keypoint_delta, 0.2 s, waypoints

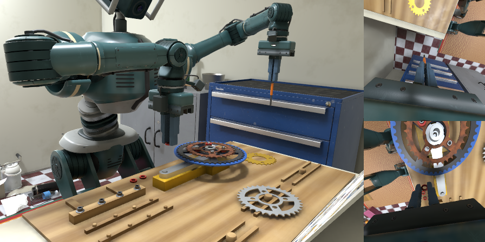R -23 224 740, 1 100 -1, 74 -1 -67, 16. L 312 88 1052, 0 100 0, -76 0 65, 4. Base. Camera 321, 1 23 97, 100 -4 0

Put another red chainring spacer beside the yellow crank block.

R466523489510500489487500510 L500500500504500497497500503 B500500500
